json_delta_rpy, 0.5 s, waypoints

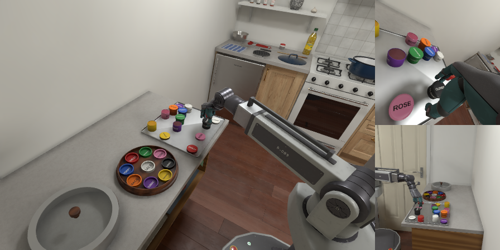R 475 -487 939, 0 0 -100, 42 -91 0, 64, tips 15 8 122, 24 87 123, 7 87 123, -9 31 76, -18 31 69. Camera 508 419 1565, 5 -80 -60, -99 -13 9

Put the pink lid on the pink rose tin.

{"arm": {"position": {"x": 15.1, "y": 61.5, "z": -7.9}, "rotation": {"roll": 0.2, "pitch": 0.0, "yaw": 0.0}, "grip": 0.69, "thumb": {"thumb_x": 0.3, "thumb_y": 0.1, "thumb_z": -0.2}, "index": {"index_x": 0.0, "index_y": -0.1, "index_z": 0.0}, "middle": {"middle_x": 0.1, "middle_y": 0.0, "middle_z": 0.0}, "ring": {"ring_x": -0.5, "ring_y": 0.7, "ring_z": 1.8}, "little": {"little_x": 1.0, "little_y": 1.0, "little_z": 2.0}}}
